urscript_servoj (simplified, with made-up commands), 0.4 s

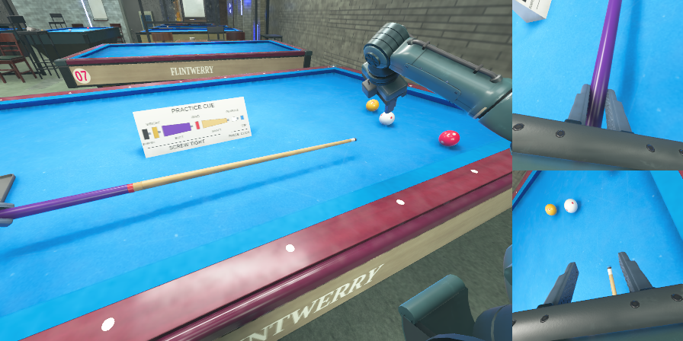R joints 103 71 -85 84 47 -93 -73, 519 -600 223, 33 -65 -68, -89 2 -45, 60. L joints 109 56 -123 73 -35 51 -107, 595 313 85, 36 -59 -72, -89 2 -46, 23. Torso joints 234. Base. Head -24 36. Camera 110 -35 416, 74 -33 -59, -41 -91 0
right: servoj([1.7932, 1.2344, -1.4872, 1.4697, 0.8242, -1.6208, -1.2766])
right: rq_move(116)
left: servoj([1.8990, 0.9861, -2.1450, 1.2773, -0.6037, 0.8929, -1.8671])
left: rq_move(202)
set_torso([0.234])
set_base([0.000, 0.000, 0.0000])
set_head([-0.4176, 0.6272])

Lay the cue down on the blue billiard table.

right: servoj([1.8019, 1.2349, -1.4834, 1.4702, 0.8270, -1.6385, -1.2860])
left: servoj([1.8712, 0.9521, -2.1453, 1.2207, -0.6201, 1.1337, -1.6773])
left: rq_move(254)
set_torso([0.232])
set_base([0.000, 0.000, -0.0003])
set_head([-0.4164, 0.6272])
